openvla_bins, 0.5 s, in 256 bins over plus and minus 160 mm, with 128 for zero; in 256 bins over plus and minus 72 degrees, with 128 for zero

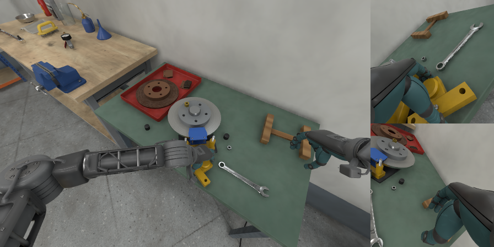R 365 100 472, 1 61 79, -9 -79 61, 51, tips 15 14 124, 23 80 125, 6 80 125, -10 40 66. L 67 173 624, 0 61 79, -82 45 -35, 96, tips 16 9 124, 24 -102 125, 6 -102 125, -10 -40 66. Base. Camera 624, 0 -61 -79

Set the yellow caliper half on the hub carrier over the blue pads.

128 128 128 128 128 128 136 128 128 128 128 128 128 128 128 128 128 128 128 128 128 128 128 128 128 209 127 120 128 128 135 128 128 136 128 128 128 128 128 128 128
